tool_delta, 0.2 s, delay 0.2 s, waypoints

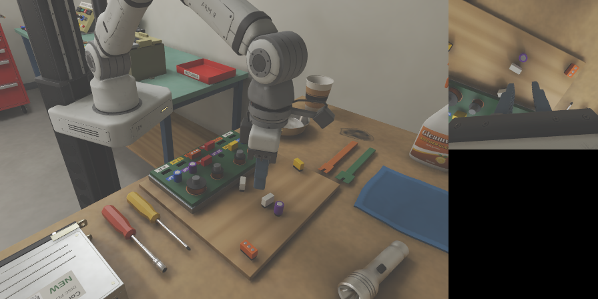R 79 345 429, -1 100 0, -24 0 -97, 29. Camera 443, 1 55 83, 100 -2 0

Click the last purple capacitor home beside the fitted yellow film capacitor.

R538501525500501512500
